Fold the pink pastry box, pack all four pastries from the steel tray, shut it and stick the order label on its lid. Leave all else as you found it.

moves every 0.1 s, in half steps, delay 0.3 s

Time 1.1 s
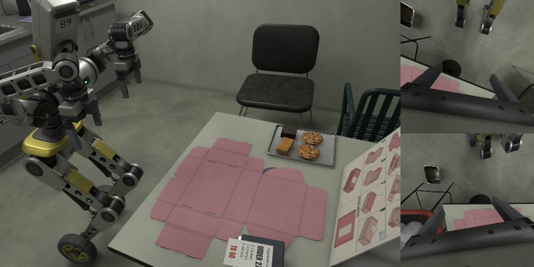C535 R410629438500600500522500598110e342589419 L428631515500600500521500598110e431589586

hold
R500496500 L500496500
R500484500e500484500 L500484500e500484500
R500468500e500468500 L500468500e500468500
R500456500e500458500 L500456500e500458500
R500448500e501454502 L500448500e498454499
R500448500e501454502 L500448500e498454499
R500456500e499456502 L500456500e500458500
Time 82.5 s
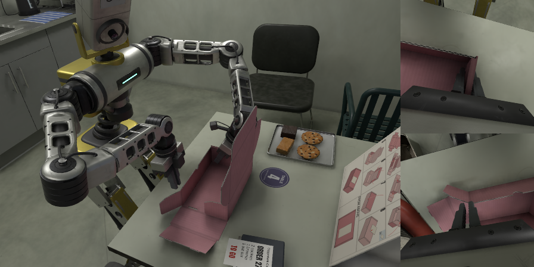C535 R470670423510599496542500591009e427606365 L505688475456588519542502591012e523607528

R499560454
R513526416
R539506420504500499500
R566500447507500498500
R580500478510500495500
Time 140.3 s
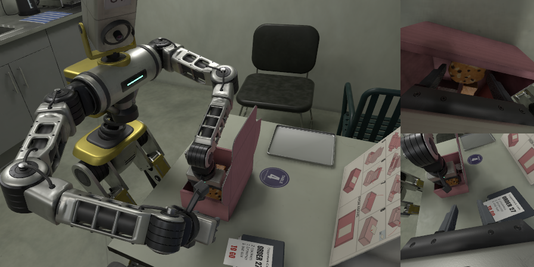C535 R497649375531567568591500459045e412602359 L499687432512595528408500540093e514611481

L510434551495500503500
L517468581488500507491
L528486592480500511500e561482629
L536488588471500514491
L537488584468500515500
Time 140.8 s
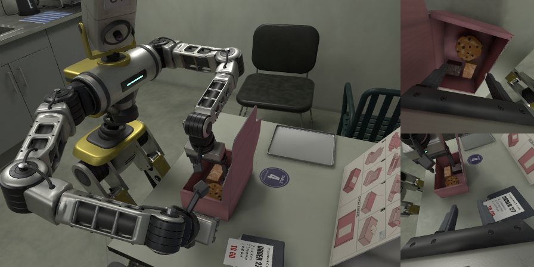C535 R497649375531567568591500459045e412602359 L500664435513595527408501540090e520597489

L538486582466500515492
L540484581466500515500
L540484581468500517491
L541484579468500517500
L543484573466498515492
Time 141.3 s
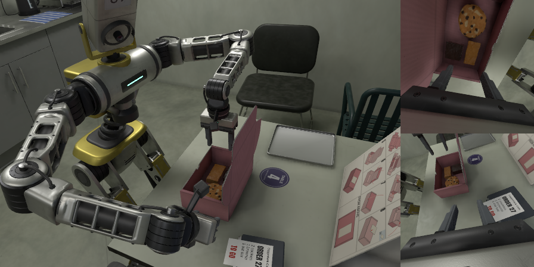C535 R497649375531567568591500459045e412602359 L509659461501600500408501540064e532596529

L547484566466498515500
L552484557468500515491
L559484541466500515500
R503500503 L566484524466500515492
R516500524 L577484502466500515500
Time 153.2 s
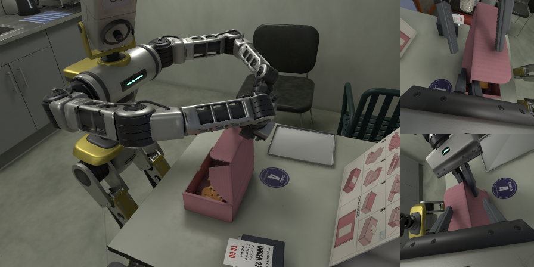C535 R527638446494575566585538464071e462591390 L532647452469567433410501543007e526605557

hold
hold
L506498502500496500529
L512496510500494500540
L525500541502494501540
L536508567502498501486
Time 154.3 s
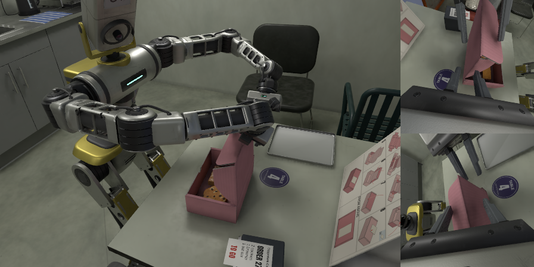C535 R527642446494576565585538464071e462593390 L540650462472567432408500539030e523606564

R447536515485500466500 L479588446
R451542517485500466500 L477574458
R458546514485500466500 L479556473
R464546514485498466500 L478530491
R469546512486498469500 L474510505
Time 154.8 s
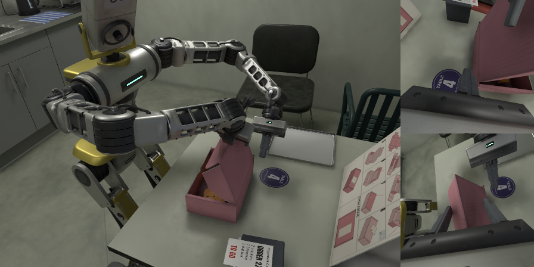C535 R519645449509580559590518461072e452587380 L543669453471567432408500539000e527615552

R476544510489500476500 L485502508
R486538506491500483497e514460531 L495500503
R488534505492500485496e517476528
R486536504493498488509
R488538505493498488500
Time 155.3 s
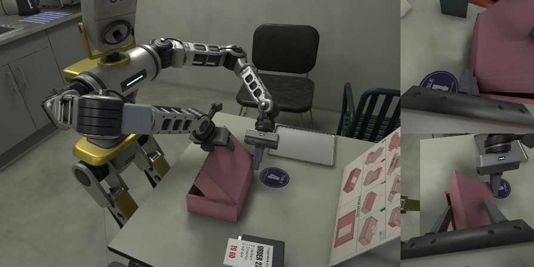C535 R509656453533581549591486461072e448576381 L537679449472567431408500538000e527618550

R493536502494500486500
R498528501495502488500
R498524501501502502500
R491522503508500521506
R491518503510500530500e524452539
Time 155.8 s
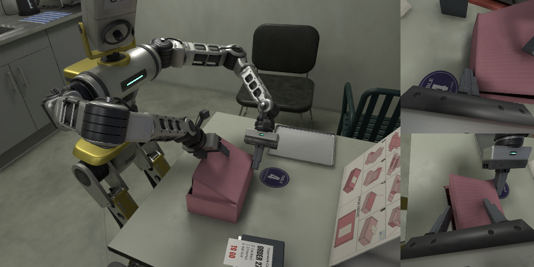C535 R506665454546578543588468464072e449583378 L537679449472567431408500538000e527618550

R496512501509502526500e519456535
R498508501510502524504e513482521
R498508501511502526500e501528490
R498508501512500531500e493568469
R496508501513498527500
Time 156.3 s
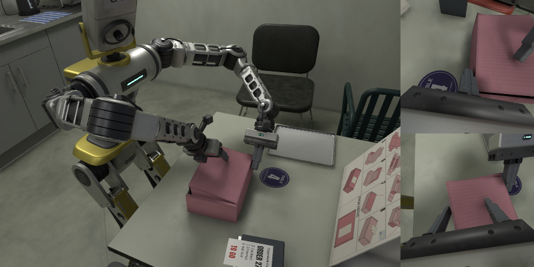C535 R504669455536581547591481462078e452580383 L536679449471567431408500539000e527618550

R498510501509498519500
R498510501
R498508501501500504500
hold
hold
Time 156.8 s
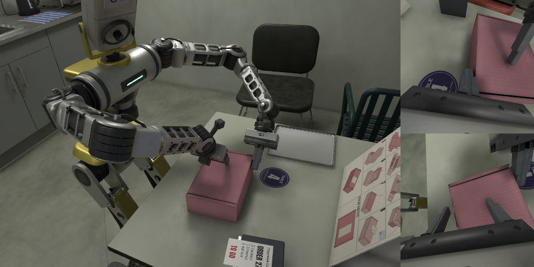C535 R503671455518582555592506461083e451591378 L536679449471567431408500539000e527618550

R497478474493498496497 L512460510502500499500
R498456443486498490491 L516424522507500498500
R500462416481496482500 L496422534517500493500
R499488399475496478493 L471448541528500490500
R500500389472496475500 L458466544533500487500
R502500390472496475494e437490466 L454476542533500487500
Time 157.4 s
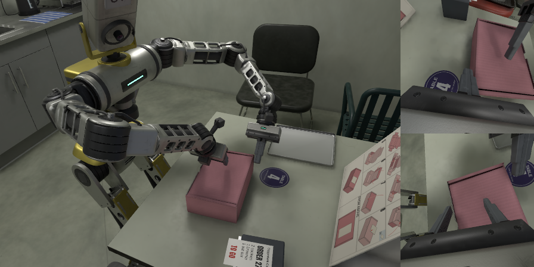C535 R503668451518583553592504461073e447587376 L538673451472568432408500538000e527614553

R501500392472496475500e429518460 L459484538529500488500
R500500389472496475494e421538457 L470488529522500490500
R500498389472496475500e421540464 L480492519514502494500
R500498389472496477493e428530474 L488494511509502497500
R502498390472498477500e434522482 L494498506
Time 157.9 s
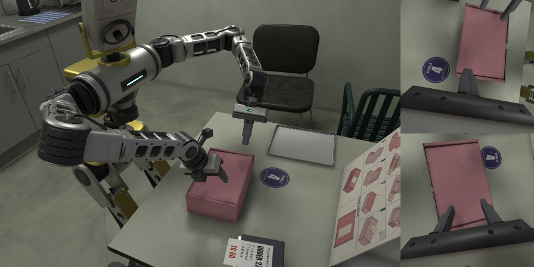C535 R503665421537587532591473468061e431584366 L528661463481587454408500538000e526600558

R502498390472498475494e435522487 L498500501502500501500
R500496391472496475500e435526489 Le500492500
R499496393472496475496e444522493
R501496408477498478500e455520497
R501498429482498484500e465526498
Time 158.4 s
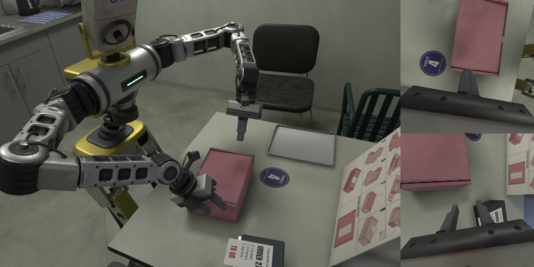C535 R503664391556582511582446482042e411592359 L525660466484591461408500539000e526598558

R500498452486498490500e475518499
R499498470492500493500e487510500
R500500487
hold
hold
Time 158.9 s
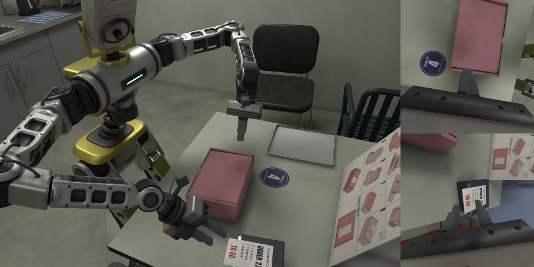C535 R503664370569572499572431496038e399597358 L525660466484591461408500539000e526596558

hold
R519518499
R535536500
R538542499
R530532499
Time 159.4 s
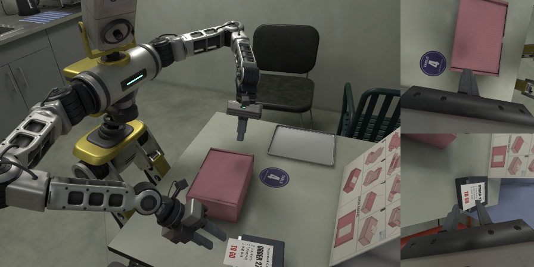C535 R503664368570571497571429497038e398598358 L525660466484591461408500539000e526597558

R517518499
R508506500
R502502499
hold
hold
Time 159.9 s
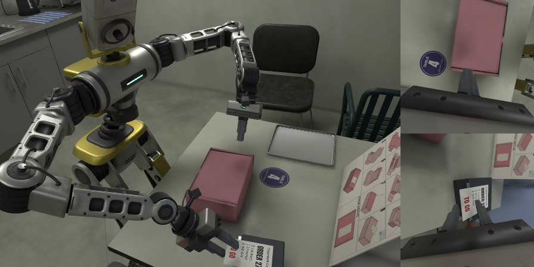C535 R511672367570571497571430497038e408601358 L525660466484591461408500539000e526597558

R500500500500500500463
hold
hold
hold
R499504502
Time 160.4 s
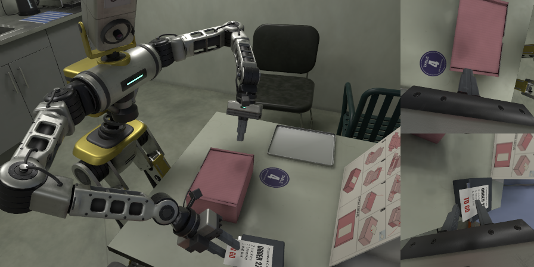C535 R511672367570571497571430497036e408602358 L525660466484591461408500539000e526597558

R491468503
R479426508 L500500500
R476402524e464458502
R483406543500502500500e476462503
R491436570e497474503
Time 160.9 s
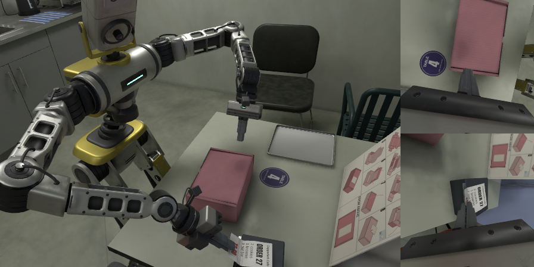C535 R511668367571570497570429497000e406600358 L526660466484591461408500539000e526597558

R498468596500504500500
R502488609499506502500
R506494612502506501500
R506498612502506501500
R504500610e588494518
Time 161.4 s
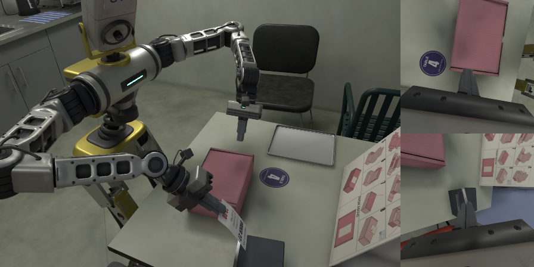C535 R507648382571570495570429496000e403592359 L525660466484591461408500539000e526597558

R504498610500504500500e600486530
R506496611500506500500
R506498612500506500500
R505500608500506500500
R504498591
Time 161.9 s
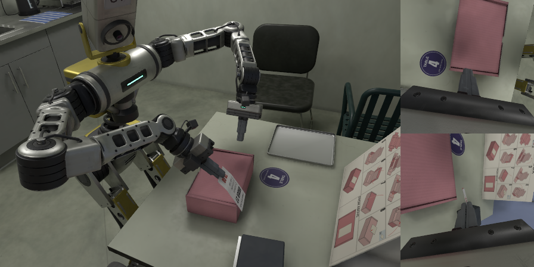C535 R508648409570571492571430492000e425591363 L525660466484591461408500539000e526597558

R502498570500504500500
R501500538
R500500513
R500500500
R500500500
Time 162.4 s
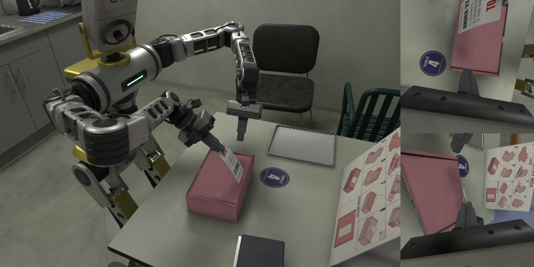C535 R509647436570571488570429489000e450591377 L525660466484591461408500539000e526597558

R500504500
R498520501e504506501
R493536502500502500500e509516505 L498502493
R481540507 L485510460500498500500
R472540510 L469518422500494500500
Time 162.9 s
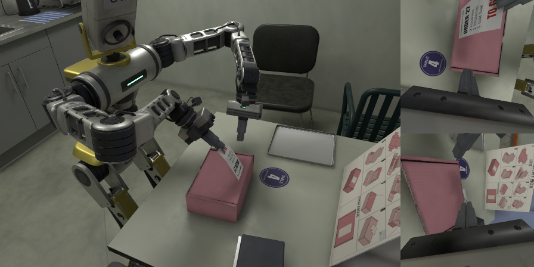C535 R509647440570571488570429488000e452591379 L525660466484591461408500539000e526597558

R467542511 L463520403500492500500
R465546510 L463524403500492500500e520502399
R470552510 L463536409e513504403
R477552508 L467546421498496499500e505516407
R488532505 L481542452
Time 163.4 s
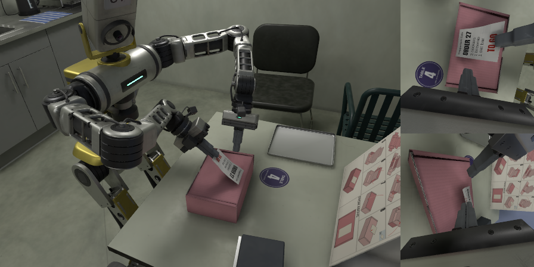C535 R504657441570571487569429488000e455597381 L520663452485591461407500536000e530598544

L493530483
R499502502 L500516500
R500500500502500501526
L501510502502500501500
R500500500
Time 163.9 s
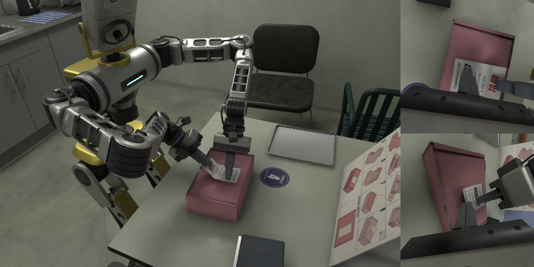C535 R499667443570570487569429488000e456604382 L513672436486590460406500533000e532601526

hold
hold
hold
hold
R472494508499500504500
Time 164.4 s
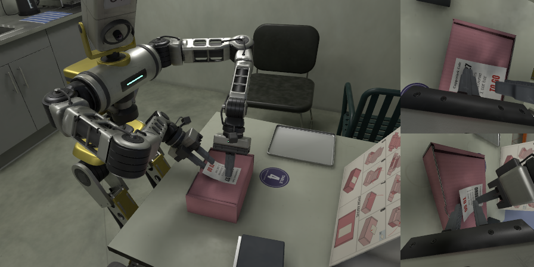C535 R499667443570571488569429487027e456605382 L513673436486591460406500533000e532601526

R447486511502500509500
R460472473505504518500
R489460428505510526500 L502504501
R500460404505512525500 L502494501
R502468398504510520504 L500482500502500499519
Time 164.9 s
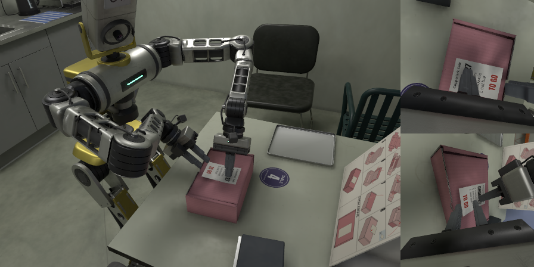C535 R495666444568572487571431487027e457604382 L513673436486590460406500533000e532601526

R501478394504508514500 L492484500514500494500
R500486391502508507503e394482455 L482494499528500490520
R498492391501508504500e400490465 L478502497537500488500
R498492391501506502503e401498474 L477502499538500486518
R498492391499506502500 L477500499538500486500
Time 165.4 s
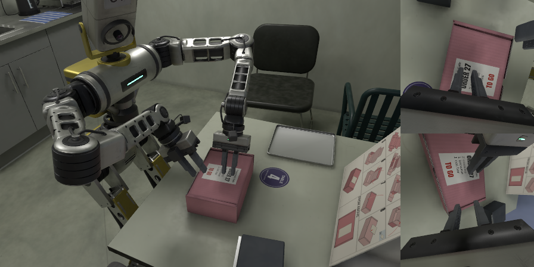C535 R492657421551585486582447478031e433593365 L513670436488592464406500533019e532599524

R497494399499506502500 L479502500535500488500
R498496437 L487510500521500492500
R499500477 L496518501507500498500
L501518502
L502512501
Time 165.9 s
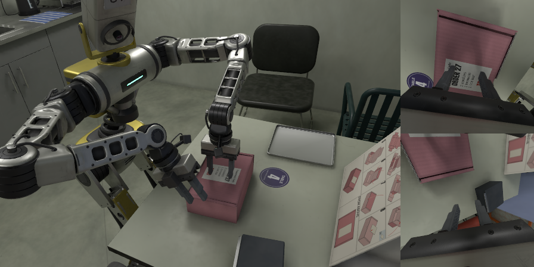C535 R491655392548586484582450472037e408593359 L507671435499600497406500533055e527593503

L501506498
L498502499
R502500501 L498490499
L501480504
L514482536
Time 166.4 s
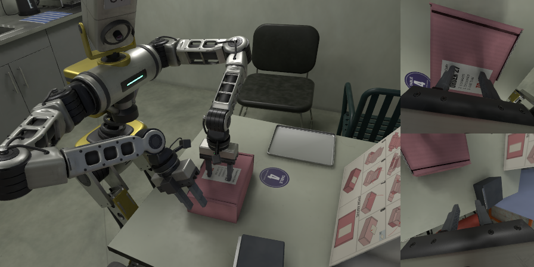C535 R491655389547586484582450472037e406593359 L506674436500600500406500533055e526594501

L523494563
L518508549
L507518519
L499518502
L500512500
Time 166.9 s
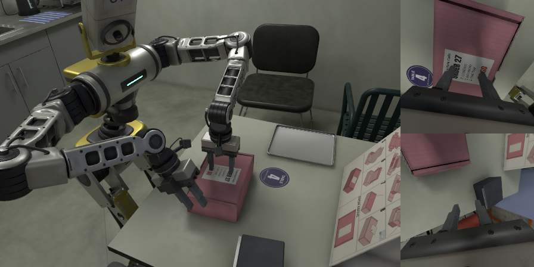C535 R491655389547587484582450472037e406593359 L509671442500600500406500533055e528592508

L500506500
hold
hold
L506466514499502502500
L513432533496504501505e504458549
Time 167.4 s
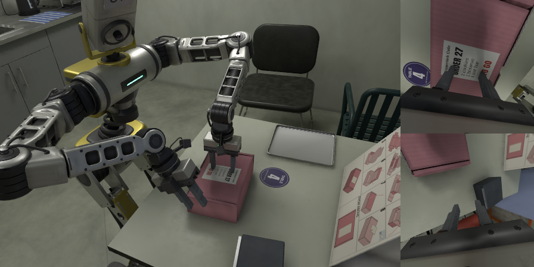C535 R491654389547586484582450472037e406593359 L509674445500600500406500533055e529593510

L524432558491510502500e508460590
L533456577486514504503e506482617
L538472587484516504500
L539476591484516504503
L539476591486516504500
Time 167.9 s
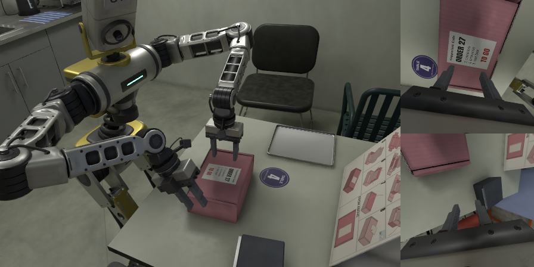C535 R491654389548586484582450472037e406593359 L512663452500600496407501537060e530587521

L539478591486516504503
L538478589484516504500
L535478584487516502500
L522486553493510502500
L509496517
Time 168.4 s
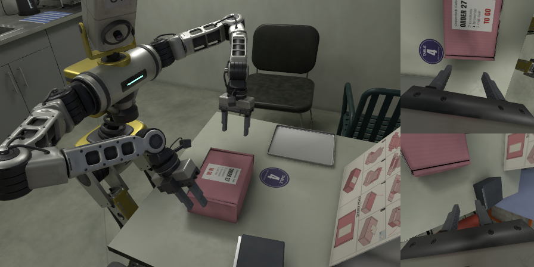C535 R491655389547587484582450472037e406593359 L522657473495598483413504548069e525590557

L502502501500500500500
hold
L500500500
hold
hold
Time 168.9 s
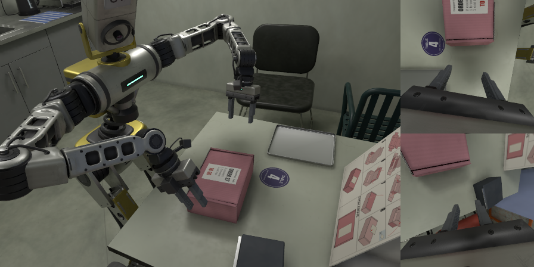C535 R491655389547587484582450472037e406593359 L528653487491597476417507556069e518594571

hold
L501500498
hold
hold
hold
hold
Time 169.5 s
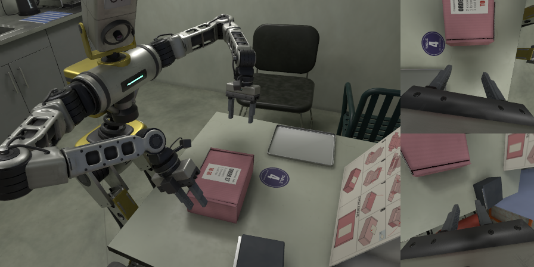C535 R491655389547587484582450472037e406593359 L528653487492597475417507555069e518594571

hold
hold
hold
hold
hold
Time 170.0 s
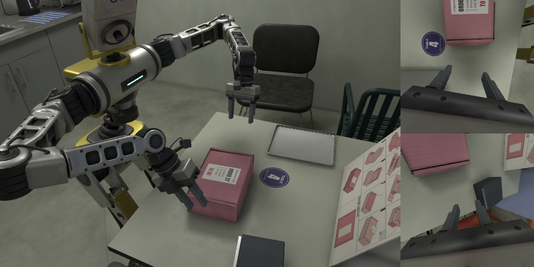C535 R491655389547587484582450472037e406593359 L528653487492597475417507555069e518594571

hold
hold
hold
hold
hold
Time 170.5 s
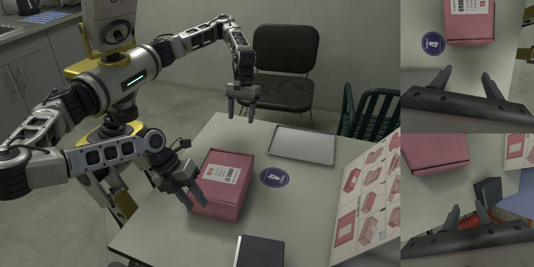C535 R491655389547587484582450472037e406593359 L528653487492597475417507555069e518594571

done
